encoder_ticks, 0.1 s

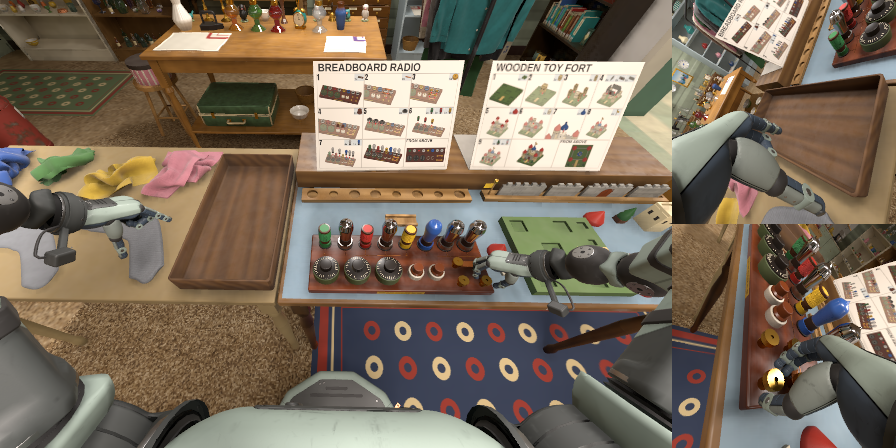R joints 132 34 -35 108 -46 -17 -85, 395 -365 811, -1 1 -100, 62 78 0, 33, tips 13 17 104, 20 62 105, 5 62 106, -8 34 55. L joints 150 10 -58 117 -62 -18 -54, 402 387 975, 0 0 -100, -86 50 0, 61, tips 12 11 103, 13 -89 104, 5 -36 62, -9 -34 55. Torso joints 671. Base. Camera 125 8 1397, 59 1 -80, 2 -100 0
3547,2437,1646,3275,1519,1855,1080,33,13,17,104,20,62,105,5,62,106,-8,34,55,3759,2163,1384,3380,1343,1841,1430,61,12,11,103,13,-89,104,5,-36,62,-9,-34,55,671,0,0,2048

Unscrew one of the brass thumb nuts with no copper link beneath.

3600,2434,1639,3405,1593,2088,1241,33,13,17,104,20,63,106,5,63,106,-8,34,55,3759,2164,1384,3379,1343,1842,1430,61,12,11,103,13,-90,104,5,-36,62,-9,-34,55,671,0,0,2048
